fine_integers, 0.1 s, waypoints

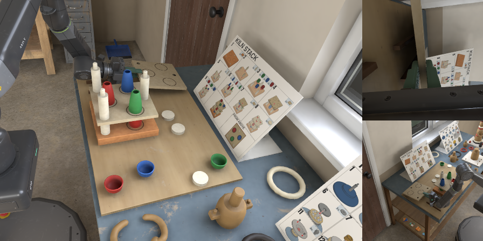R 546 399 64, 98 11 -19, 19 2 98, 12. Base. Camera 386 -615 724, 27 70 -66, 96 -25 13
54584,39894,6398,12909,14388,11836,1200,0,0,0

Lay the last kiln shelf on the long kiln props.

48415,39174,7008,12979,14420,11822,98,39,-47,0
